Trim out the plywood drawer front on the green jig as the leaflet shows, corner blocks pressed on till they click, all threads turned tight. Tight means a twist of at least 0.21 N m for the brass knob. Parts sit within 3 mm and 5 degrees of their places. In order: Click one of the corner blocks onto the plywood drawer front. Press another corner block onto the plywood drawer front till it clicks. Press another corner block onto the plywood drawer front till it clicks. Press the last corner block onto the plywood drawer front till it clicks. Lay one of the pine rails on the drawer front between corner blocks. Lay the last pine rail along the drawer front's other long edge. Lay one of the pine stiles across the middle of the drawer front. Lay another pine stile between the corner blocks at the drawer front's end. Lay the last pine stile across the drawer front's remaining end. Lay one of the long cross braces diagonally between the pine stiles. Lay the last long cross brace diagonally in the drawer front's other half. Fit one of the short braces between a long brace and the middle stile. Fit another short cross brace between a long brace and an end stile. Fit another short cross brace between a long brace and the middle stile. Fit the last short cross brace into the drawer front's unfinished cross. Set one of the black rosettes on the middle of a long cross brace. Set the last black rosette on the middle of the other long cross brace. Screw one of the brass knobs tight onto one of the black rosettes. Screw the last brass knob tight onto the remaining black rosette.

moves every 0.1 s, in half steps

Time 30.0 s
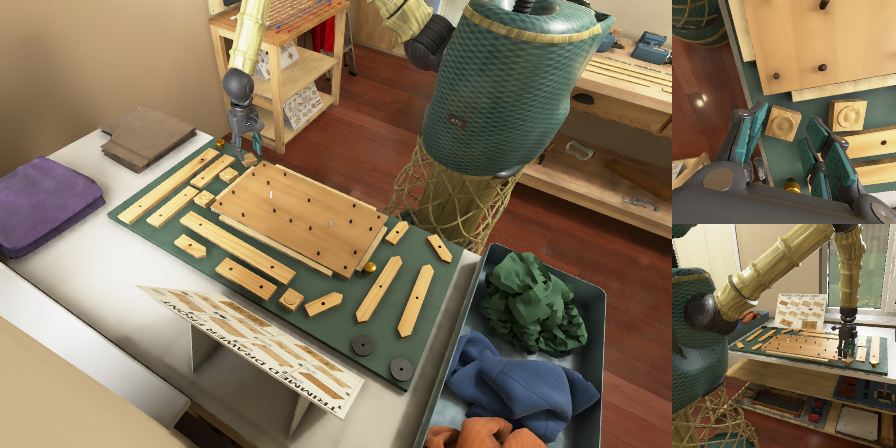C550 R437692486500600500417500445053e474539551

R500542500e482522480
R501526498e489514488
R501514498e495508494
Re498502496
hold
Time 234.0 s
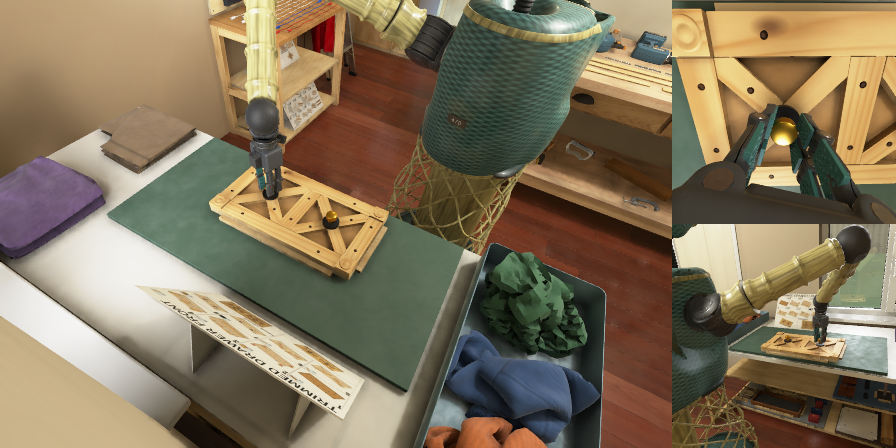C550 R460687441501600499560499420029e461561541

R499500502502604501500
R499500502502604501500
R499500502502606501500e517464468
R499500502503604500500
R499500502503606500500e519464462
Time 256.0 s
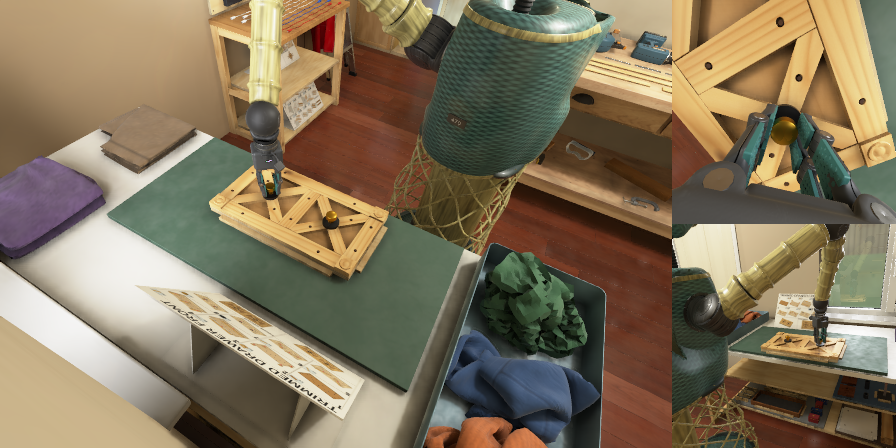C550 R460688441500600499402500482029e472541521

R500502500503608500500e536460442
R500502500503610500500
R499502502501608498500
R499502502500608500500e543466435
R499502502503610500500
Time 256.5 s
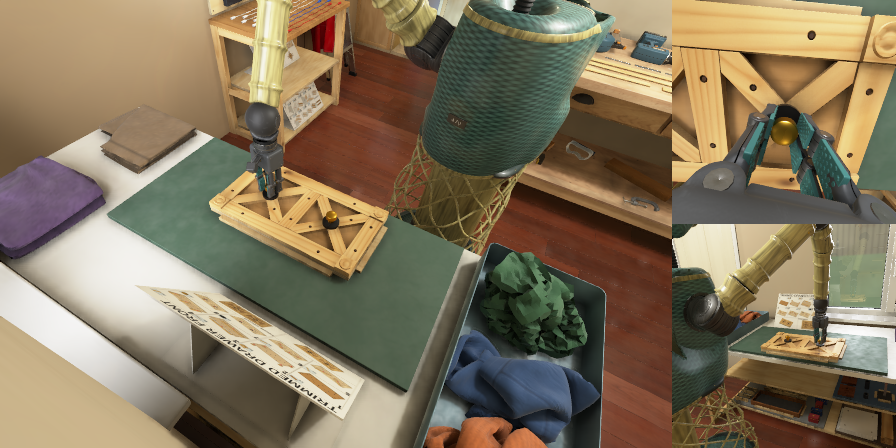C550 R460688441501600499426501567029e483531506

R499502502503610500500
R499502502502610501500e548478431
R499502502502612501500
R499502502503606500500
R499502502503570500500
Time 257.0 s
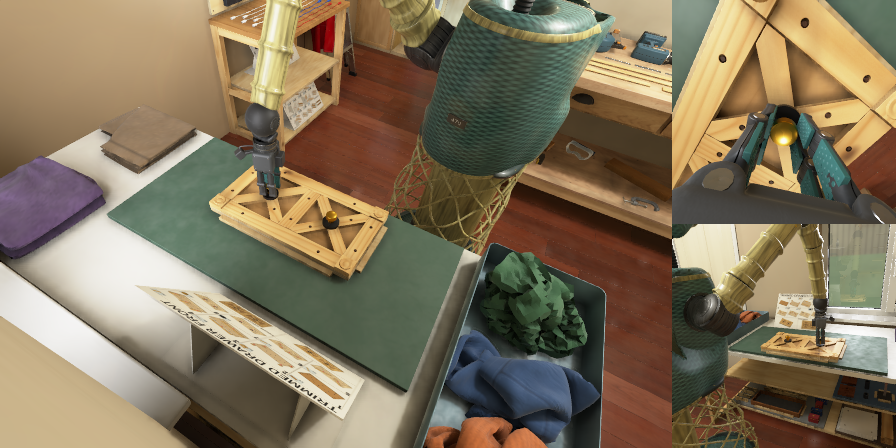C550 R460688441501600499519501598029e494525489

R499502502502528501500
hold
hold
R500502503500546500500e515498479
R500502503500592500500
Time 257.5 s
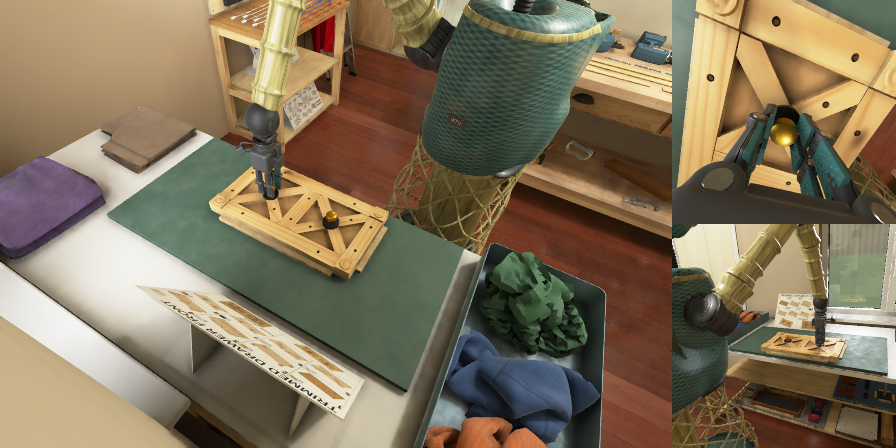C550 R460688441501600499543500590029e497524485

R499504502503608500500
R499504502503604500500e540498443
R499502502502566501500
hold
R499502502500506500500
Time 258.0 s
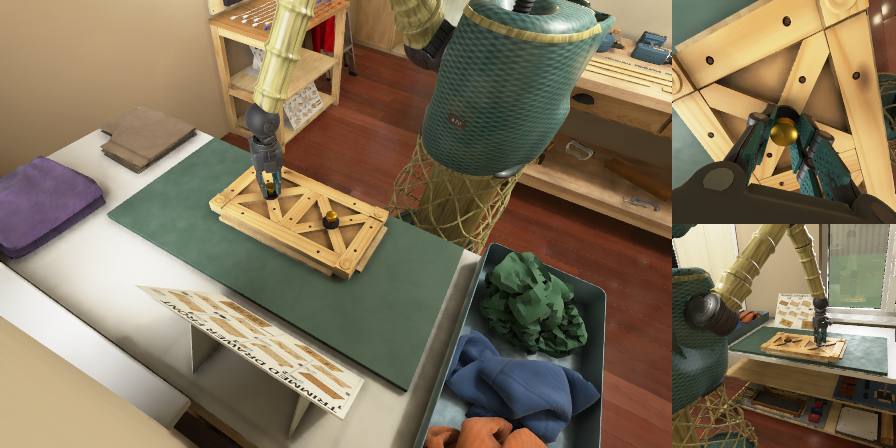C550 R460688441501600499594499535029e505523475

hold
hold
R499502502502500501540
R499502502502500501540
R500502500500500500540
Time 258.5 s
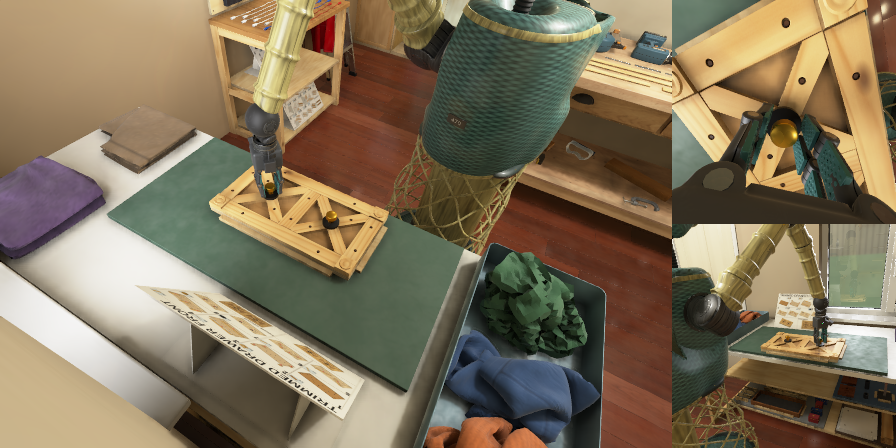C550 R460688441501600500594499534050e505524474

R503500500500500500530
hold
hold
R501496498
R500478500
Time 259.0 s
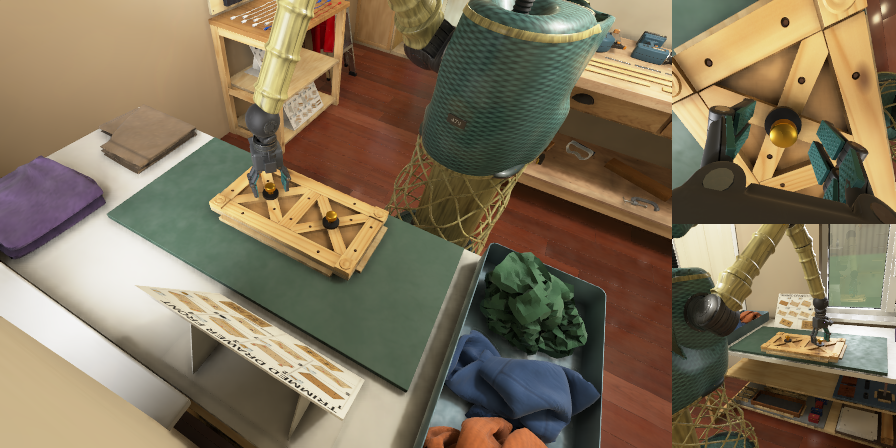C550 R460688441501600500594499533080e506523474

R499454502
R499428504
R498416513e535448547
R489414534
R479422554
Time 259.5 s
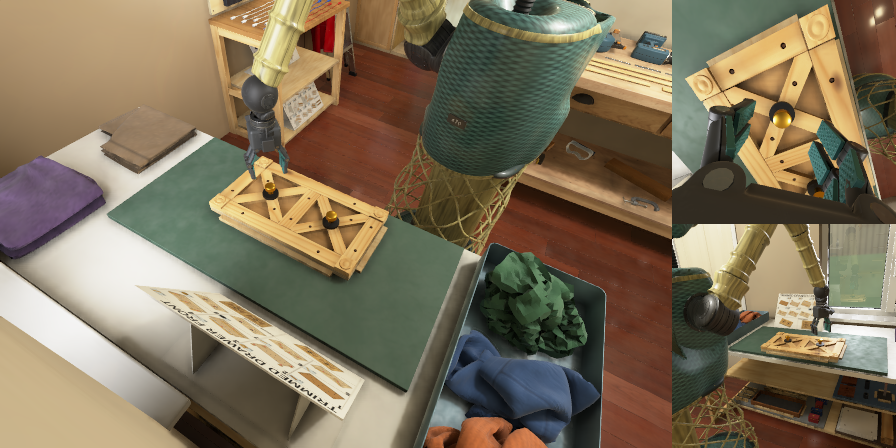C550 R460672443500600499594500534080e514512484

R472436571
R470450581
R467464589
R466472593e493482573
R469478586
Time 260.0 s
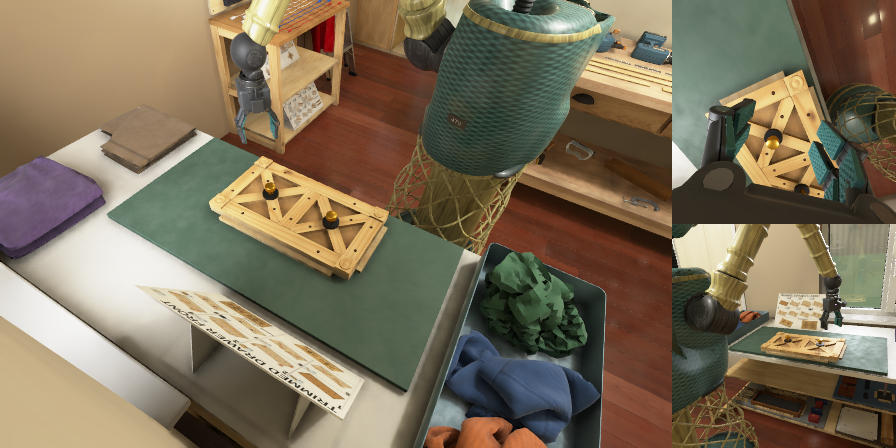C550 R451657467501600499594500534080e515504504

R473482574
R480486557
R485488538
R492494521
hold
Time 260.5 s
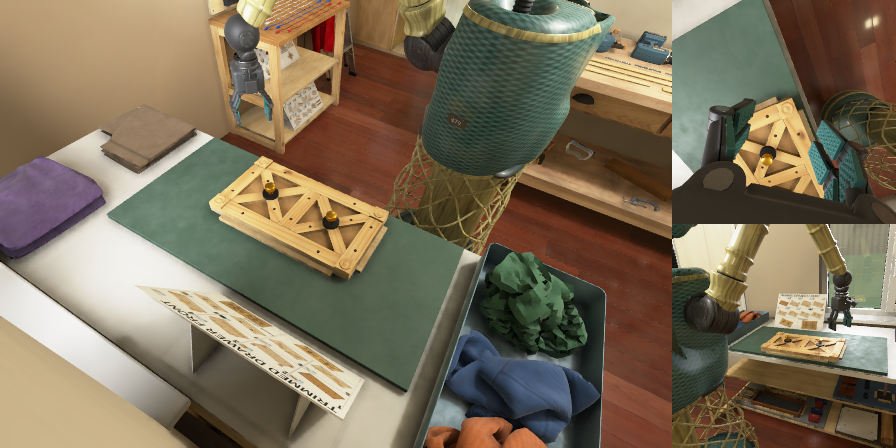C550 R446653481501600499594499534080e514502514

hold
hold
hold
hold
hold
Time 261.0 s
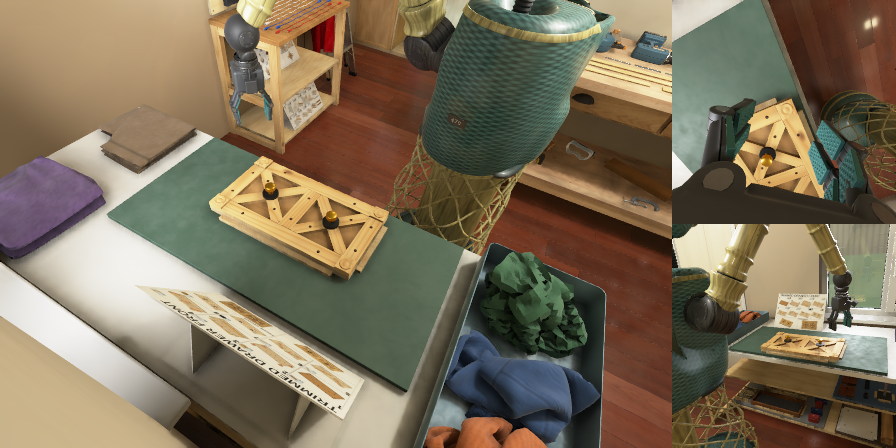C550 R446653481501600500594499534080e514502514

hold
hold
hold
hold
hold
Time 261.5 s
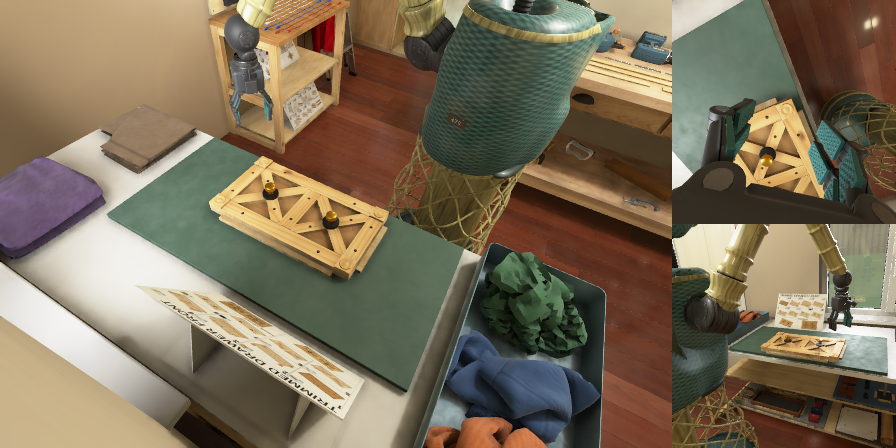C550 R446653481501600500594499534080e514502514

done
